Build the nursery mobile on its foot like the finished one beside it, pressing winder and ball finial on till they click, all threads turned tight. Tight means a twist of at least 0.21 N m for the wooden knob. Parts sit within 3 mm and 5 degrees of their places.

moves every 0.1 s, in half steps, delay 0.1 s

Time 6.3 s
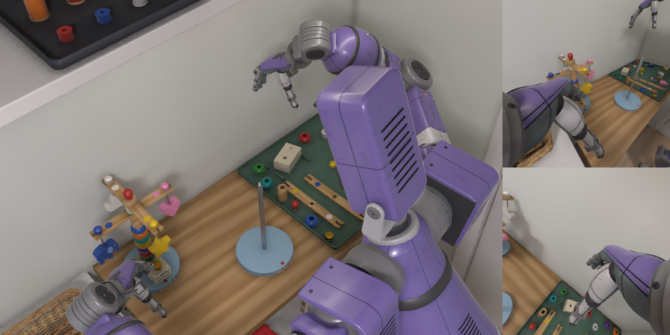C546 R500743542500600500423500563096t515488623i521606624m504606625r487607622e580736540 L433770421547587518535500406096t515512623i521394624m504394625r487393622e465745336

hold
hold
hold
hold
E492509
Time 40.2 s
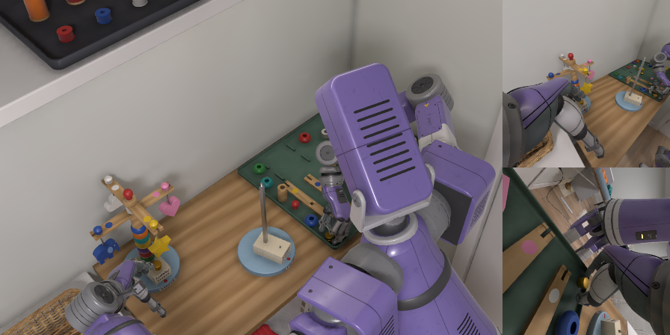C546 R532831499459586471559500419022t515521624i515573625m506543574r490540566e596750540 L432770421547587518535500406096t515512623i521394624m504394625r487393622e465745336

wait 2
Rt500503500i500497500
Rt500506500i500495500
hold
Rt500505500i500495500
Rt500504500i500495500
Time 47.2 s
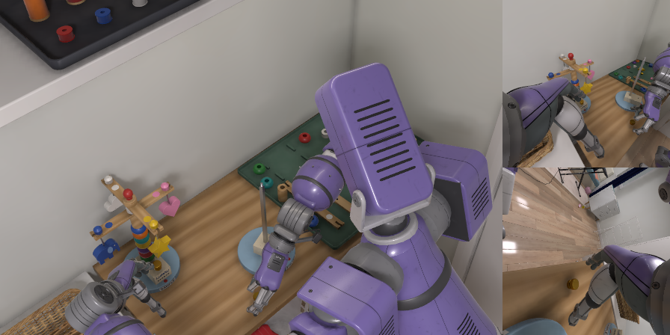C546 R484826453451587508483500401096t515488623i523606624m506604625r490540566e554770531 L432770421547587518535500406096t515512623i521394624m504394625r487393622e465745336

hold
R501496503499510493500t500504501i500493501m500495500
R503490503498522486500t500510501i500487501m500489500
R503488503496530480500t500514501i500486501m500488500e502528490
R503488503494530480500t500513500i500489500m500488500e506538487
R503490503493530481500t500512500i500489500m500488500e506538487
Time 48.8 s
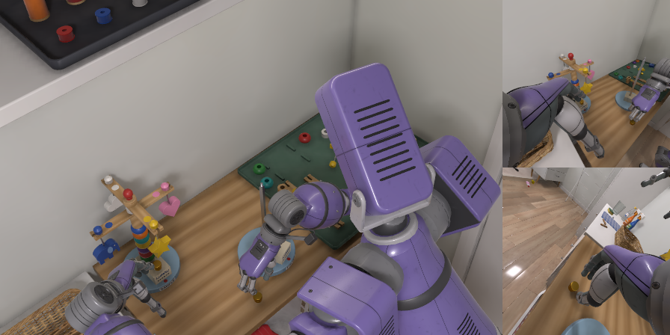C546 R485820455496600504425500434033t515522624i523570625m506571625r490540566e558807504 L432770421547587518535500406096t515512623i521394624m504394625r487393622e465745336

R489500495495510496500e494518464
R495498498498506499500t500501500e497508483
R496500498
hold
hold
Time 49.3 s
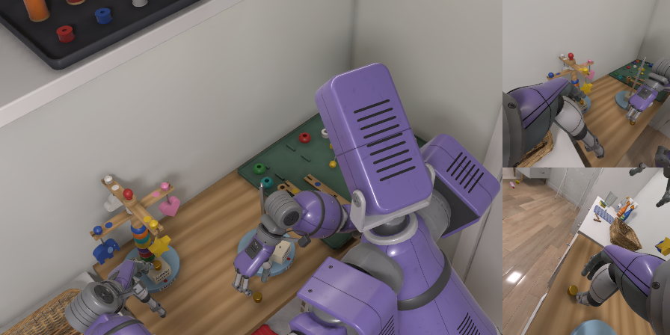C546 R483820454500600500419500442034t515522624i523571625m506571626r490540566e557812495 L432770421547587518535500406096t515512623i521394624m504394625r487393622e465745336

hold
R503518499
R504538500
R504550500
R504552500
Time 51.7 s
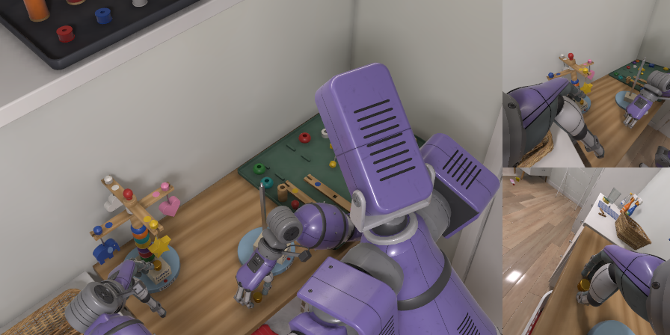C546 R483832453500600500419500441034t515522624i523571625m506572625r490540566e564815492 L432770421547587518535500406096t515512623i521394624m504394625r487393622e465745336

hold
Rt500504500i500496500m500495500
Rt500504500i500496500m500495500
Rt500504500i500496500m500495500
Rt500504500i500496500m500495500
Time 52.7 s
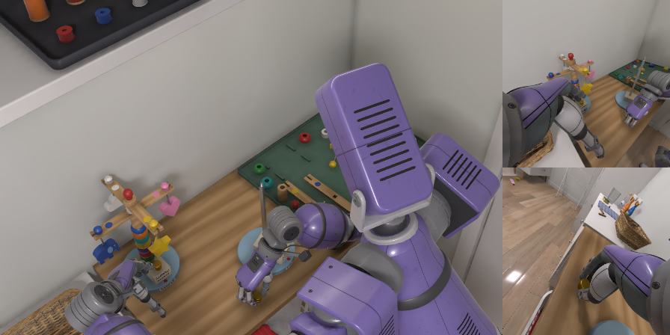C546 R483832453500600500419500441018t515529625i524562626m506563625r490540566e564815493 L432770421547587518535500406096t515512623i521394624m504394625r487393622e465745336

R500496500t502515496i499494498m499493497r500500497
R502476501t502515495m499492496r500500497
R508452506500502500500i499493498r500500497
R530442526500512500500t501515495r500500497e507500503
R554444551500524500500i499492497m500492497r500500497e534516482
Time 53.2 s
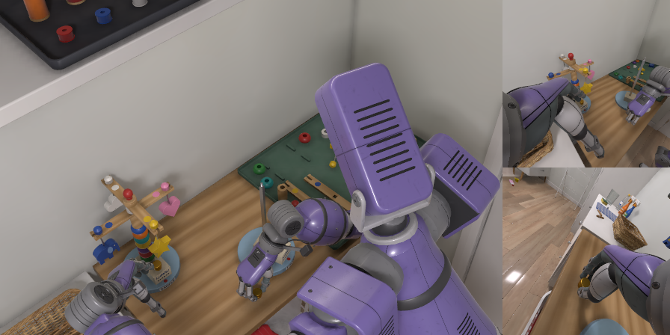C546 R484826454500600500418500443016t516531624i524563625m506562625r490540561e562814493 L432770421547587518535500406096t515512623i521394624m504394625r487393622e465745336

R569454566500530500500t501516495m500491497r500501497e549526469
R570462573501532498500t501519494i499491497m500490496e550524472
R570470579501530498500t501520493i498490497r500501498e549514485
R567478585501528498500r500501499e551508499
R564486588501526498500
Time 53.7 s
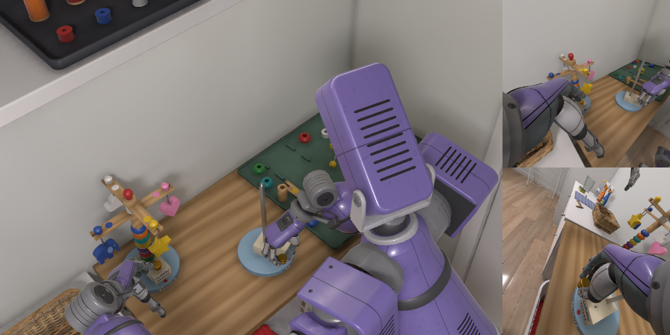C546 R502815472499600500406499466015t515531624i524562625m506562625r490542557e574819488 L432770421547587518535500406096t515512623i521394624m504394625r487393622e465745336

R559492592501524498500r500501499
R555500597501522498500
R551506597501518498500
R546512597501516498500
R545516599500516500500
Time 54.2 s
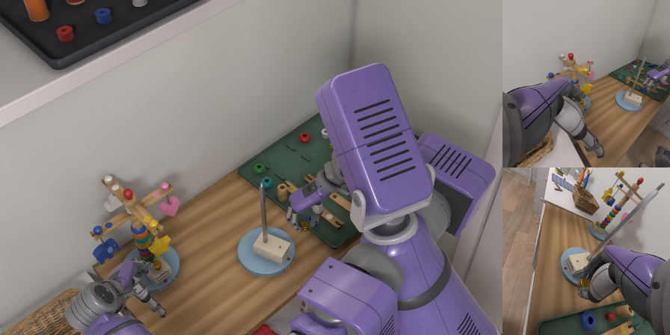C546 R517814497500600500401500486015t515531624i524562625m506562625r490543556e589818493 L432770421547587518535500406096t515512623i521394624m504394625r487393622e465745336

R544518598500514500500
R545518601503514499500
R544518598503516499500
R544518598500516500500
R545518601500516500500
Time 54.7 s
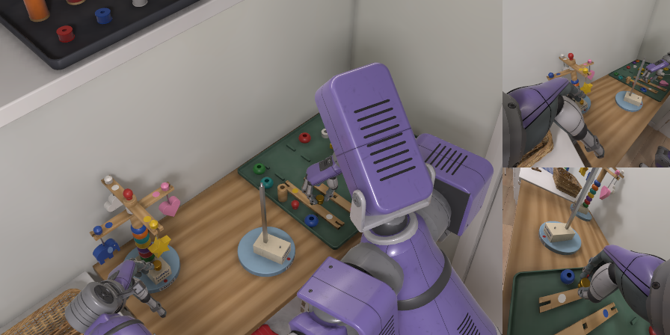C546 R529819523500600500400500499015t515531624i524562625m506562625r490543556e602815496 L432770421547587518535500406096t515512623i521394624m504394625r487393622e465745336

R544518598501514498500
R541516595503514499500
R539516590503514499500
R533516574502512501500
R526518560500508500500
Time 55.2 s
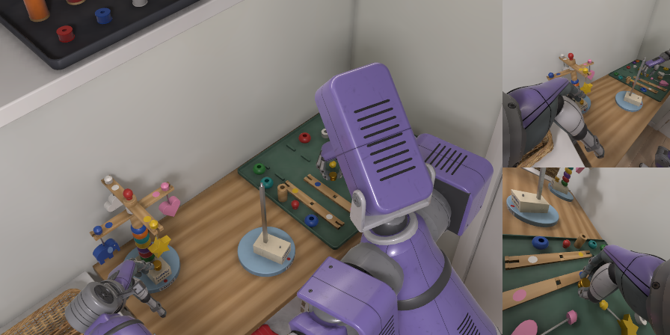C546 R539823546500600499401500511015t515532624i524562625m506562625r490543556e607811500 L432770421547587518535500406096t515512623i521394624m504394625r487393622e465745336

R516528538501506498500
R507536519
R503530503
R500518500
R500510500
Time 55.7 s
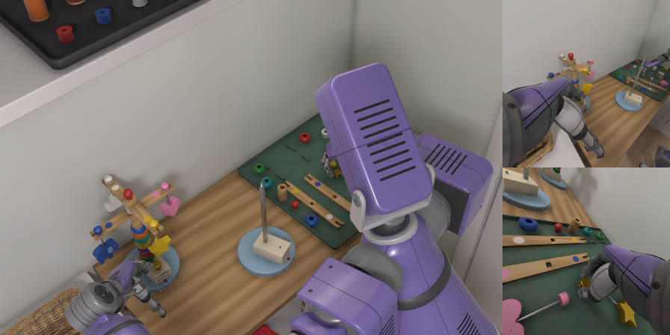C546 R543830555500600500401500515015t515532624i524562625m506562625r490543556e608810501 L432770421547587518535500406096t515512623i521394624m504394625r487393622e465745336

hold
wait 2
Rt501510498i499495499m500494498
Rt500499500i500499500m500499500
Ri500501500m500501500
Rt500499500i500502500m500502500
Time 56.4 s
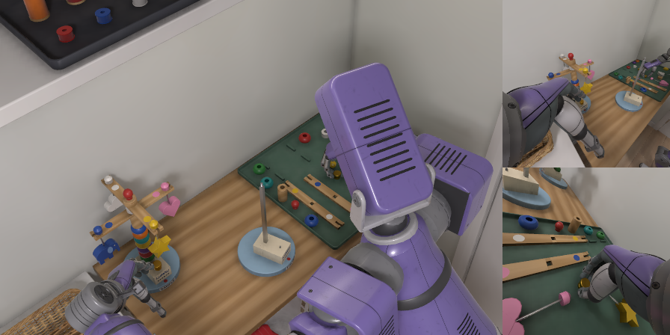C546 R543831555500600500401500515017t515530625i524562625m506562626r490543556e608811500 L432770421547587518535500406096t515512623i521394624m504394625r487393622e465745336

Rt500499500i500503500m500503500
Rt500498500i500503500m500503500
Rt500493500i500507500m500507500r500499504
Rt500494500r500498506
Rr500498508
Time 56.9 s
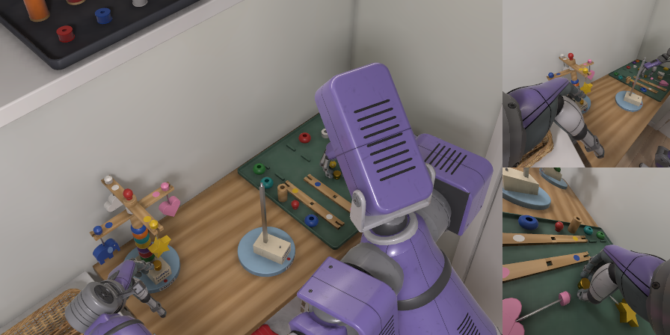C546 R543831555500600500401500515023t515527625i524566625m506566626r490543556e608811500 L432770421547587518535500406096t515512623i521394624m504394625r487393622e465745336

hold
Rr500500504
Rr500500502
R500488500
R500466500
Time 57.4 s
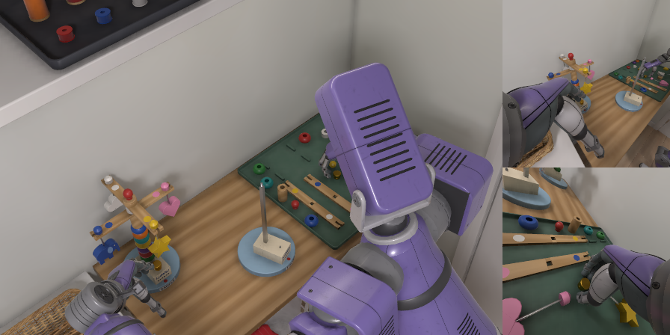C546 R543831555500600500401500515034t515522624i524571625m506571626r490540565e608811500 L432770421547587518535500406096t515512623i521394624m504394625r487393622e465745336

R500450500500496500500
R500448500500492500500
R501458503500488500500
R501472503499490502500
R500486500499494502500
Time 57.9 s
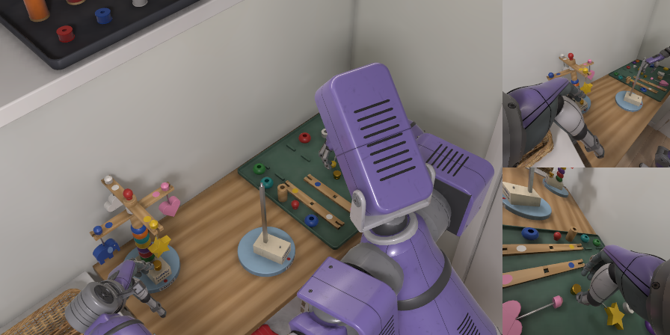C546 R543820555500600500401500510034t515522625i524571625m506571626r490540566e608807506 L432770421547587518535500406096t515512623i521394624m504394625r487393622e465745336

R500494500500496500500
hold
hold
R500500500
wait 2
R501518498
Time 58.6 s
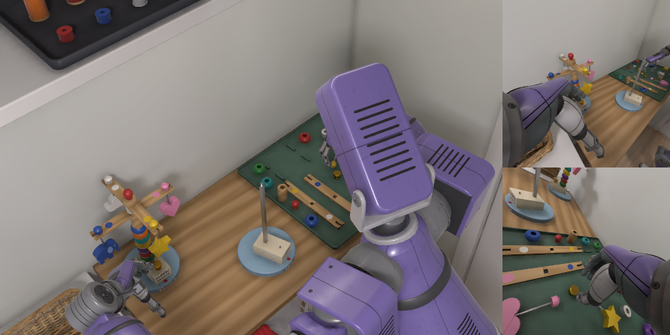C546 R543818555500600500400500507034t515522625i524571625m506571626r490540566e608806507 L432770421547587518535500406096t515512623i521394624m504394625r487393622e465745336

R501538498
R501550498e497518477
R500552500500502500500
R500546500
R500536500
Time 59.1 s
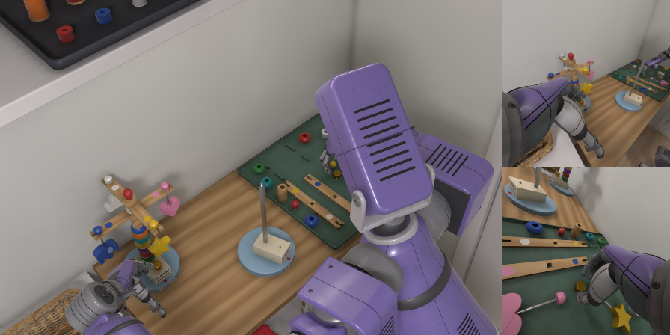C546 R543828555500600500400500507034t515522625i524571625m506571626r490540566e608809503 L432770421547587518535500406096t515512623i521394624m504394625r487393622e465745336

R500524500
R500514500
R501510498
R501512498498500499500
hold
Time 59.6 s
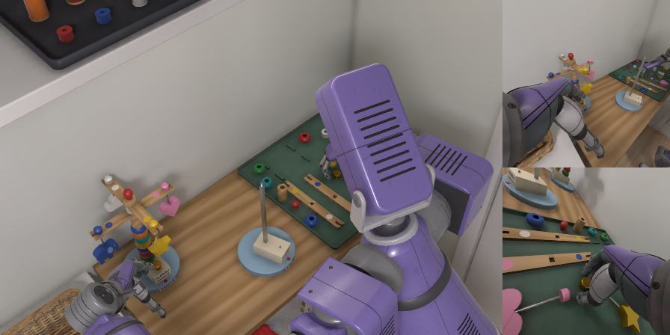C546 R543832555500600500400500508034t515522624i524571625m506571625r490540566e608810501 L432770421547587518535500406096t515512623i521394624m504394625r487393622e465745336

hold
R498502499m501501500
R498496499
R498492499
R500488500
hold
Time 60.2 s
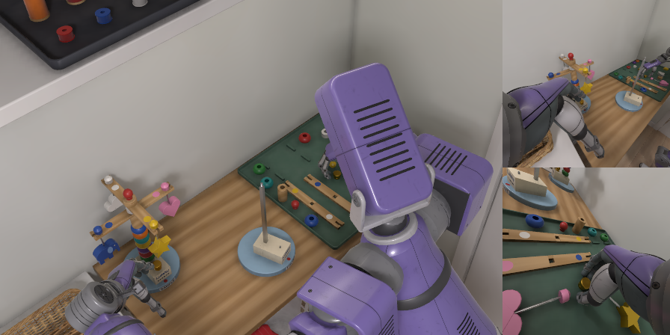C546 R543832555500600500400500508034t515522624i524571625m507572625r490540566e608810502 L432770421547587518535500406096t515512623i521394624m504394625r487393622e465745336

Rm499500500
hold
hold
Rt500505500i500495500m500495500
hold
Rt500505500i500495500m500495500
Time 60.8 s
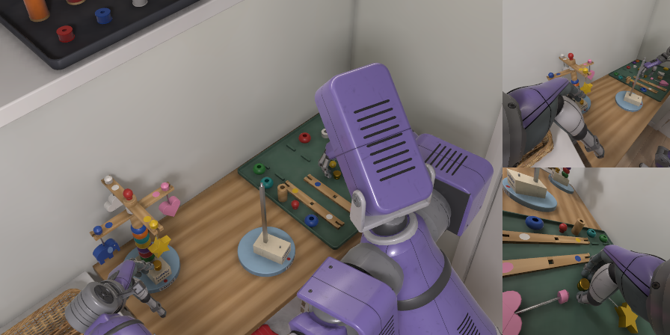C546 R543831555500600500400500508030t515524625i524569625m506570625r490540566e608810502 L432770421547587518535500406096t515512623i521394624m504394625r487393622e465745336

Rt500505500i500495500m500495500
Rt500505500i500495500m500495500
Rt500504500i500495500m500495500
Rt500499500i500499500m500495500
Rt500505499i500497499m500498499
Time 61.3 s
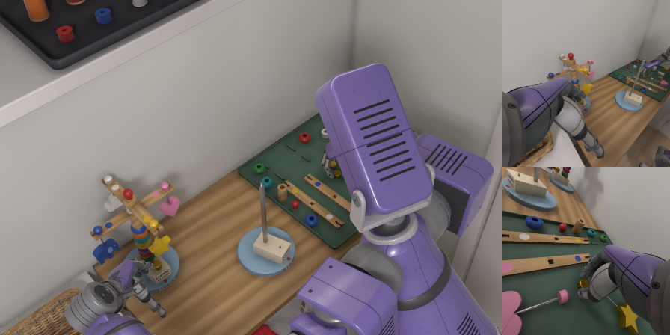C546 R543831555500600500400500508018t515529625i524563626m506563626r490540566e608810502 L432770421547587518535500406096t515512623i521394624m504394625r487393622e465745336

Rt501514496i499494498m500496498r500500498
Rt502518495i499493498m500495497r500500497
R500490500t502516495m500494497
R500472500t502516495i498491497m500492497r500500497
R500468500r500500497
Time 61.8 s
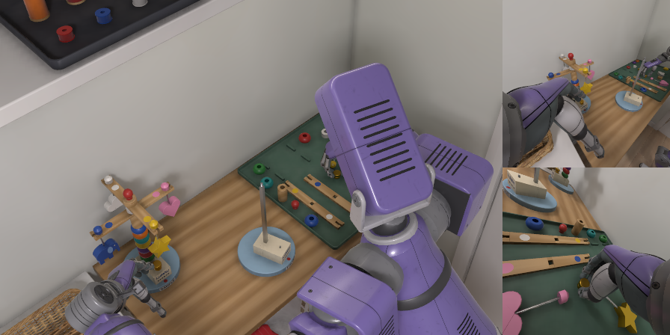C546 R543829555500600500400500508015t515532624i524562626m506563625r490540563e608810502 L432770421547587518535500406096t515512623i521394624m504394625r487393622e465745336

hold
R500506500500498500500r500500497
R500522500t502517495
R500528500r500501497
R500520500t502517494i499490497m499491496
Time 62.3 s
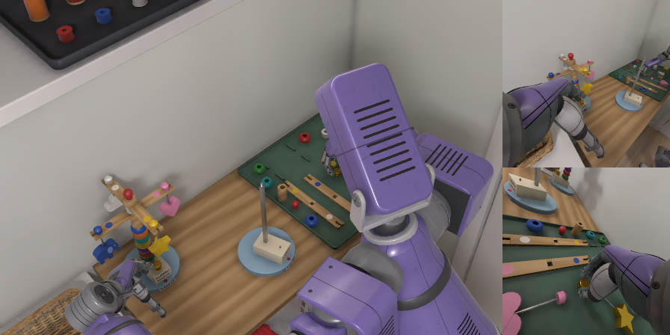C546 R543829555500600500400500507015t515531624i524562625m507562625r490540558e608809503 L432770421547587518535500406096t515512623i521394624m504394625r487393622e465745336

R500510500t502518494
R500504500r500501499
Ri498490497
Rr500501499
Rt503520493i498489496m500491496
Rt503521493m500490496
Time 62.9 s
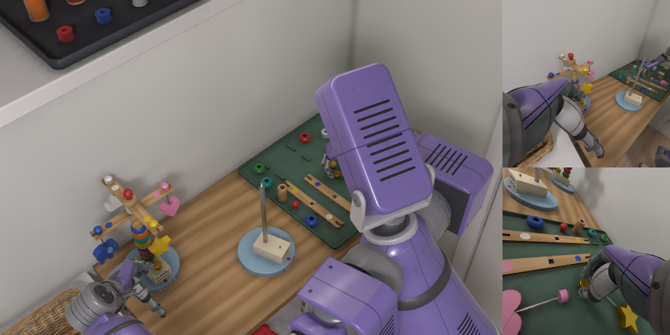C546 R543831555500600500400500507015t515532624i524562625m506562625r490542556e608809502 L432770421547587518535500406096t515512623i521394624m504394625r487393622e465745336

hold
Rt501511497i498495498m500495498
Rt500500499i499500500m499500500
Rt500499500i500501500m500501500
Rt500499500i500502500m500502500
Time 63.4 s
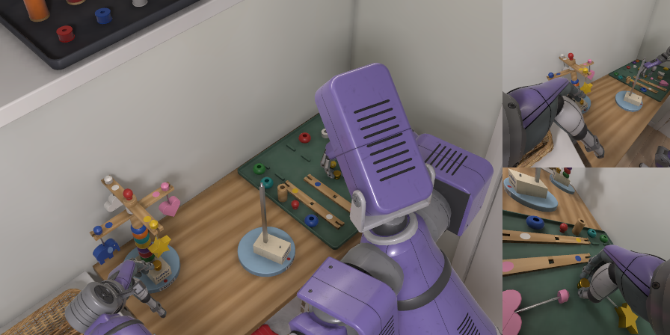C546 R543831555500600500400500507017t515530624i524562625m505562625r490543556e608809502 L432770421547587518535500406096t515512623i521394624m504394625r487393622e465745336

R500502500t500499500i500502500m500503500
Rt500498500i500503500m500503500
Rt500492500i500508500m500508500r500499504
Rt500493500r500499505
Rr500499506
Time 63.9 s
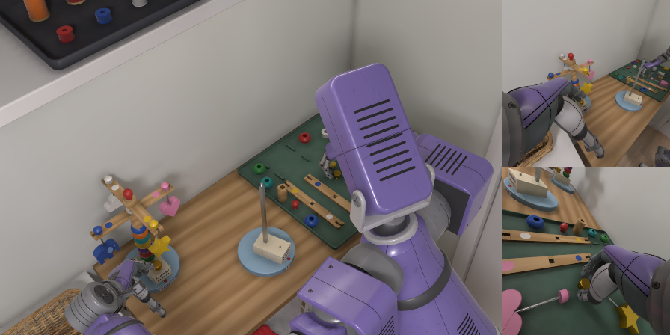C546 R543831555500600500400500507029t515525624i524569625m506569625r490542558e608810502 L432770421547587518535500406096t515512623i521394624m504394625r487393622e465745336

Rr500499506
R500488500m501500500r500499505
R500466500
R500450500i499500500
R500448500r500500501
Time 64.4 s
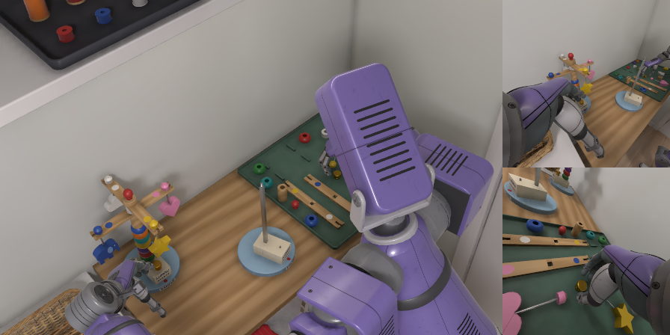C546 R543826555500600500400500507035t514522624i524572625m507572625r490540565e608809503 L432770421547587518535500406096t515512623i521394624m504394625r487393622e465745336

R499458502
R499472502
R500486500
hold
R500496500
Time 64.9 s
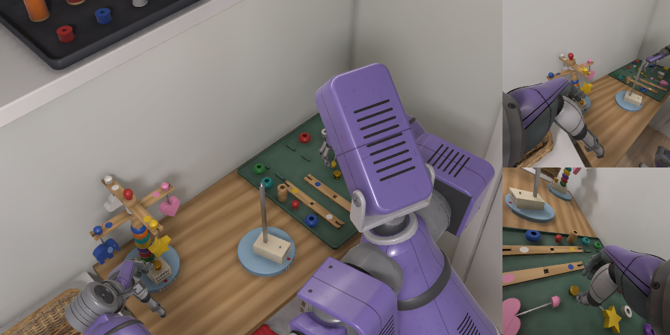C546 R543818555500600500400500507035t514522624i523572625m507572625r490540566e608806508 L432770421547587518535500406096t515512623i521394624m504394625r487393622e465745336

hold
hold
hold
R499524502e496512485
R499546502501502503500
R500556500
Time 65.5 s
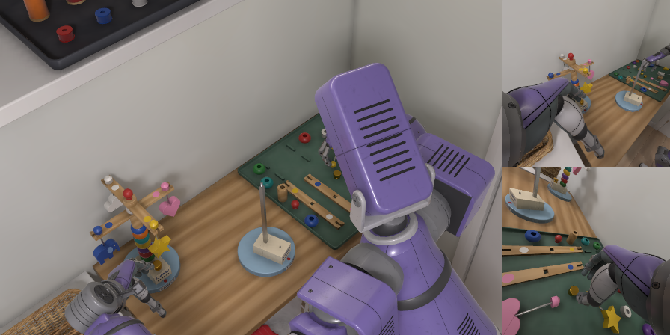C546 R543819555500600500400500507035t514522624i523572625m507572625r490540566e607806507 L432770421547587518535500406096t515512623i521394624m504394625r487393622e465745336

R500550500
R500536500
R500522500
R500510500
hold
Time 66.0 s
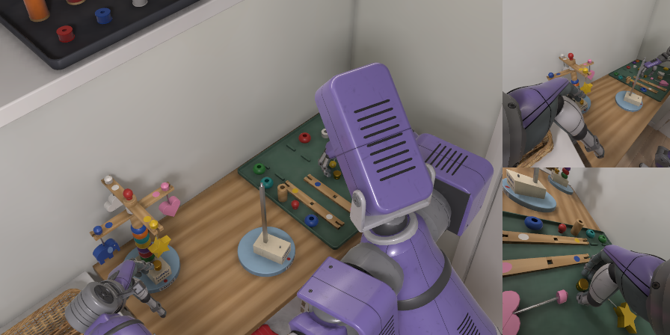C546 R543830555499600500400499508035t514522624i523572625m507572625r490540566e608810502 L432770421547587518535500406096t515512623i521394624m504394625r487393622e465745336

hold
hold
Rt501505500i500495500m500495500
hold
Ri500495500m500495500
Rt500504500i500495500m500495500
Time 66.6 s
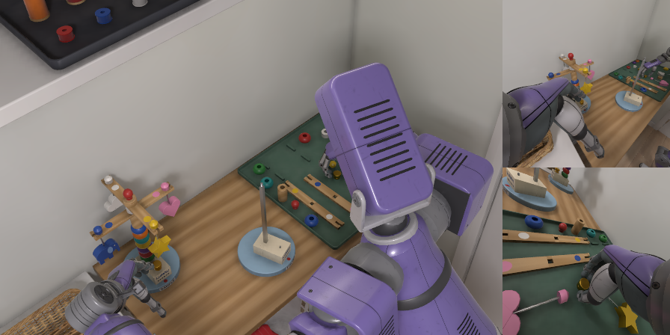C546 R543831555499600500400499508028t515525624i523568625m507568625r490540566e608810502 L432770421547587518535500406096t515512623i521394624m504394625r487393622e465745336

Rt500504500i500495500m500495500
Rt500504500i500495500m500495500
Rt500501500i500495500m500495500
Rt500499500i500501500m500495500
Rt500506499i500498499m500499499
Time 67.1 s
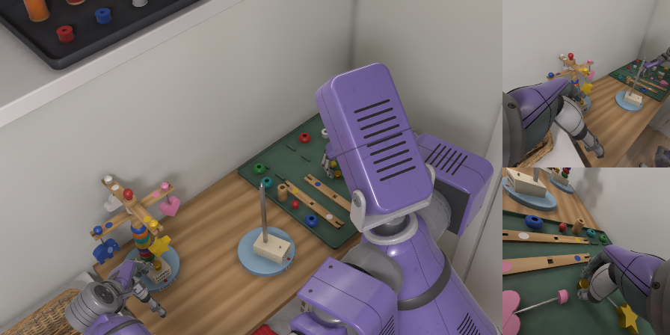C546 R543831555499600500400499508018t515528625i524562626m507561625r490540566e608810502 L432770421547587518535500406096t515512623i521394624m504394625r487393622e465745336

Rt501516496i499494498m499497498r500500497
Rt502518495i499492498m499495497
Rt502515495r500500497
R500492500t502515496i499490497m500493497r500500497
R500474500m500492497r500500497
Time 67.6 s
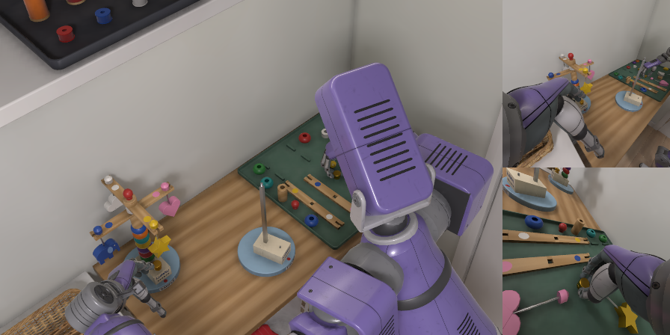C546 R543831555499600500400499508015t515531624i524563626m506561625r490540563e608810502 L432770421547587518535500406096t515512623i521394624m504394625r487393622e465745336

R500466500t502515496i498490497r500500497
R501476498t502516495r500500497
R503498497t502517495
R503518499i498490497r500501497
R500526500t502518494
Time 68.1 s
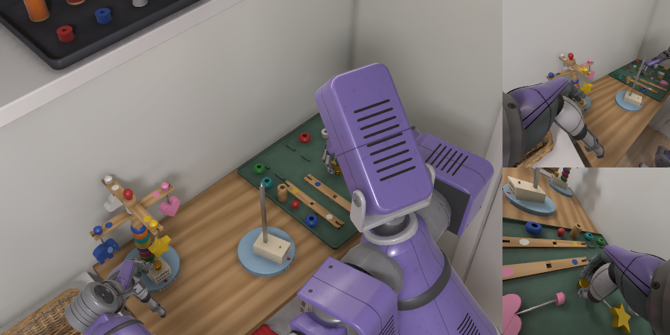C546 R544827555499600500400499508015t515530624i524562626m506560625r490541558e608809503 L432770421547587518535500406096t515512623i521394624m504394625r487393622e465745336

R500520500
R500510500t503519494i498489496r500501499
R500504500m499492496
Rr499502499
Rt503520493
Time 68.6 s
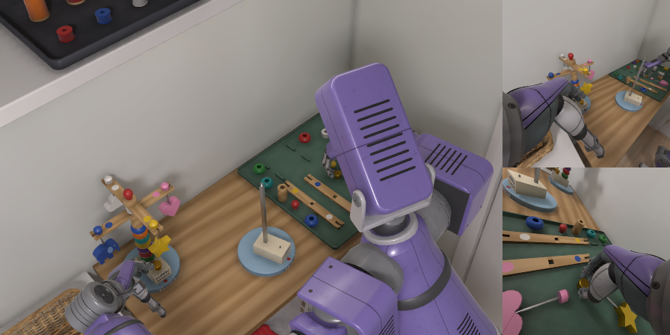C546 R544830555499600500400499508015t515531624i524562626m506560625r490542556e608810502 L432770421547587518535500406096t515512623i521394624m504394625r487393622e465745336

Ri498488496
Rm500492497
Rt503521493
Rt501511497i499494498m500496498
Rt500499500i500499500m500500499
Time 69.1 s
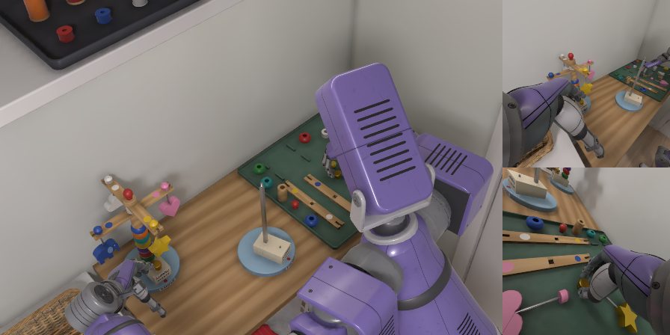C546 R543830555499600500400499508015t515531624i524562626m506560625r489544555e608810502 L432770421547587518535500406096t515512623i521394624m504394625r487393622e465745336

Ri500501500m500501500
Rt500499500i500502500m500501500
Rt500499500i500502500m500502500
Rt500498500i500503500m500503500
Rt500493500i500508500m500509500r500498504
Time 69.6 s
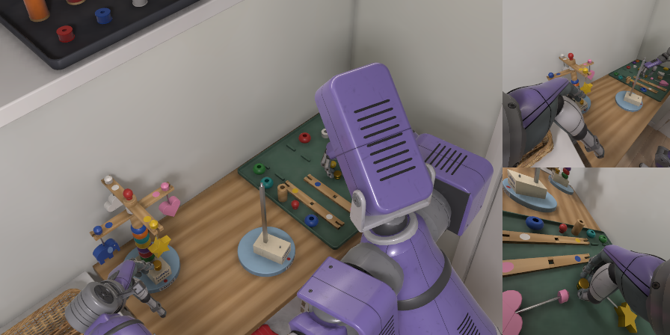C546 R543830555499600500400499508020t515528624i524565626m506562625r489544555e608810502 L432770421547587518535500406096t515512623i521394624m504394625r487393622e465745336

Rr500499505
Rt500496500r500499505
Ri500501500r501499505
Rm501501500r501499505
Rr500499504
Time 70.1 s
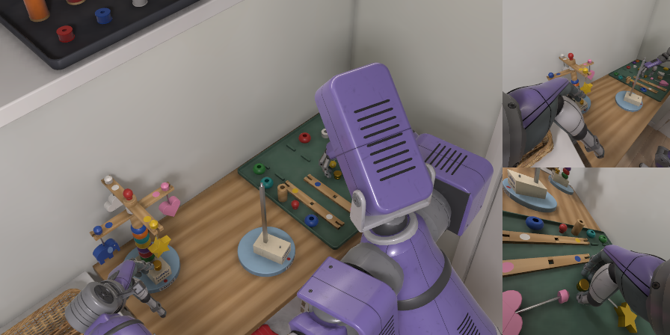C546 R543830555499600500400499508034t514522624i524572626m506571625r490541562e608810502 L432770421547587518535500406096t515512623i521394624m504394625r487393622e465745336

R500488500r500499503
R500466500
R500452500
R500448500
R500458500
